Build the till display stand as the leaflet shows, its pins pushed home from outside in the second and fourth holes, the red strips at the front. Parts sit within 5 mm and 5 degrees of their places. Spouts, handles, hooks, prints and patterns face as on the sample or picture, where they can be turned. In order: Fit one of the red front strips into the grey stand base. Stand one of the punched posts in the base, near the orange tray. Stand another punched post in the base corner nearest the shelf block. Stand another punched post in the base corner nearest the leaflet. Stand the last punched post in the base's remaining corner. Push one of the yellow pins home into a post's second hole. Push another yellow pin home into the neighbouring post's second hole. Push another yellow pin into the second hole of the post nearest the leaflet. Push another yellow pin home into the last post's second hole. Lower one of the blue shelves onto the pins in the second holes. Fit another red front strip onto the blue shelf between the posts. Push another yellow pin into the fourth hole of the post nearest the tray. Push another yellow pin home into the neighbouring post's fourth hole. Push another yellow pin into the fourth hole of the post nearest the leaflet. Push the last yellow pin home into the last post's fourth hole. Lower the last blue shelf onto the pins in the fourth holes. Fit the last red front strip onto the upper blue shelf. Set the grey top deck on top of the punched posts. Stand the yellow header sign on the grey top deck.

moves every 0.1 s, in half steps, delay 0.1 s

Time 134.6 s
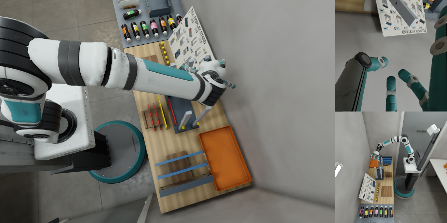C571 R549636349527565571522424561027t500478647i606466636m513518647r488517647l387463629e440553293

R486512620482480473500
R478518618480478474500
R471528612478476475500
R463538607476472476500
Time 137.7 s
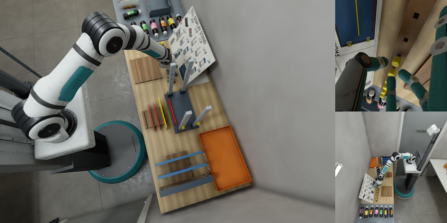C571 R511732412517591538408501539027t500478647i606466636m513518647r488517647l387463629e455595344

hold
R497506499
R496514497503500501500
R496522497
R498526496t500502500i507498494m499498500r501499500
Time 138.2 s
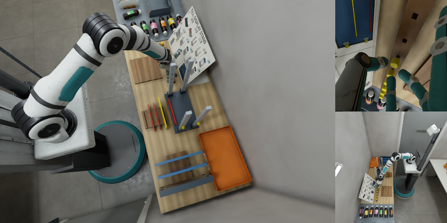C571 R511734412516591539408500539027t500478647i606466636m513518647r488517647l387463629e455596345

R497522499500498500500t500505500m497495500r503496500
R497512499t500505500i506498494
Rt500505500m496495500r503496500
Rt500505500m496495499r503495500
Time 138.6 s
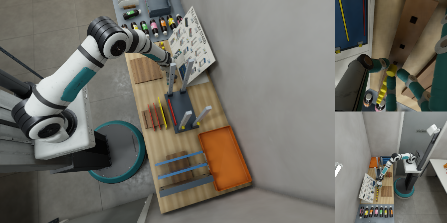C571 R511739413516591539407500538020t500482647i611464631m511514647r489515647l387463629e456600346

Rt500505500m496495499r503495500
Rt500500499m499499499r503495500
R498494496t500506497m496495497r503496497l501500501
R498488496t500517490i501499499m491487491r509489491l504501504
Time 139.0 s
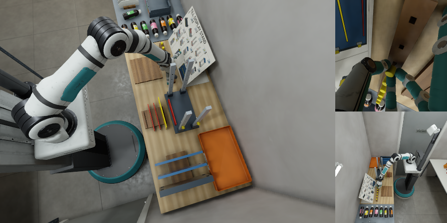C571 R510739413516591539407500538013t500485648i609465633m508512648r492511648l387463629e456600346

R498472496t500527482i499500501m486480485r513482485l506502505
R498458496t500528480i496501503m485478482r514480483l506502505
R501458497i495502504l506502505
R498472496i495502504m486478482l506502505
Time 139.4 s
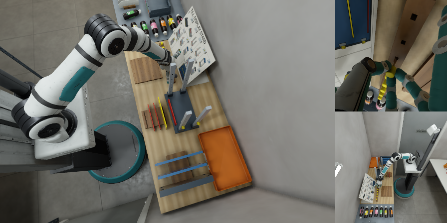C571 R510734413516591539407500538010t500487646i607465635m507511647r493510646l393465634e455596344

R498486496i494502504l506502505
R499494498l506502504
Ri496501503
Ri495502503m487478482
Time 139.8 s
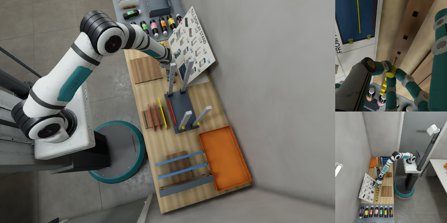C571 R511730412516591539407500538009t500487646i599468640m507511647r493510646l400468640e454593344

R498494496i496501502l504501502
R499482489494494501500t500526481i499500500l505502503
R503468480485488501500i498501501m487478483l505502503
R506462477479486499500i497501502l504501502
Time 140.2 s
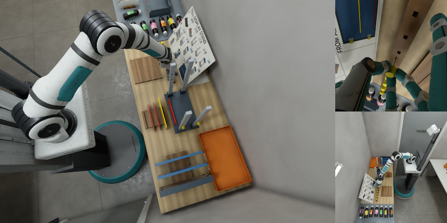C571 R511728411514592537406501535009t500487646i596469642m507511646r493510646l405469642e454591343

R508464476474488498500
R509466477470490498500l502501501
R511468478466490495500l502501501
R514468479460492489500
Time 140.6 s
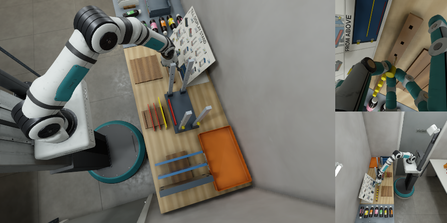C571 R512722407513597522404507527009t500487646i593470644m507511647r493510646l408470644e452588343

R516468478455494483500
R516470478452496473500
R513476477451498467500
R511482478454498463500
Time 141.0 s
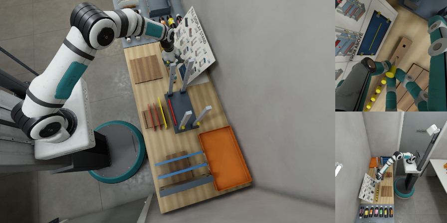C571 R516715402524597491405526517009t500487646i592470644m507511647r493510646l409471645e448590347

R512484476456498462500
R512488467458500459500i501500499m488477483l502500500
R513492460459500456500
R513498451462498457500
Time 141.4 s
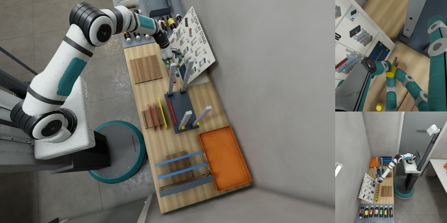C571 R520711395549578462416555504009t500487646i592470644m507511647r493510646l410471645e444596355

R513504443468498460500i498500501
R514508445475500466500
R514508452482502473500
R509506470489502483500
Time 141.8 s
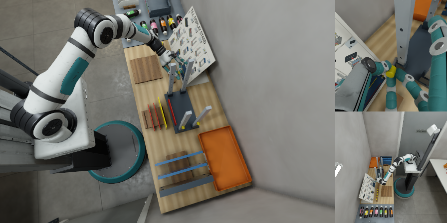C571 R524711384569550447436576488009t500487646i592470644m507511647r493510646l412471645e443605359

R504502487496500493500
hold
hold
hold
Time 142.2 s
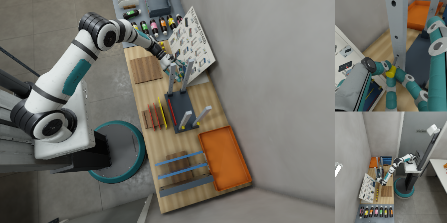C571 R526712381572542445441580485009t500487646i591470645m507511647r493510646l412471645e444608359

hold
R497498495
R498498492
R499498489499500498500
R500500487
R502500487
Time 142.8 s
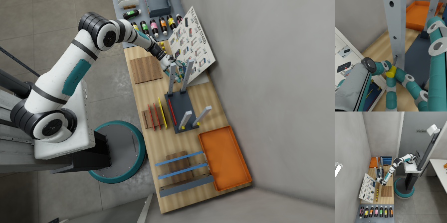C571 R526712380572542445442580484009t500487646i591470645m507511647r493510646l412471645e444608359

R505500488
R508502494m489477483
R508504498
R511504499
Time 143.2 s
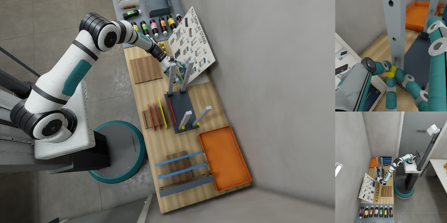C571 R527712378572541445442580484009t500487646i591470645m507511647r493510646l412471645e445608359

R511506499
R514508497
R515508494
R513506491
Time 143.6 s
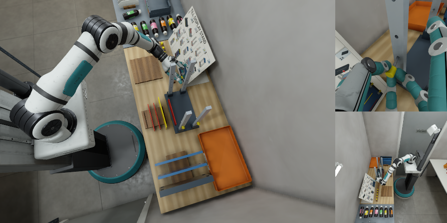C571 R529714379572541444442580484009t500487646i591470645m508510646r493510646l412471645e446611359

R511504487501498502500
R507502487
hold
hold
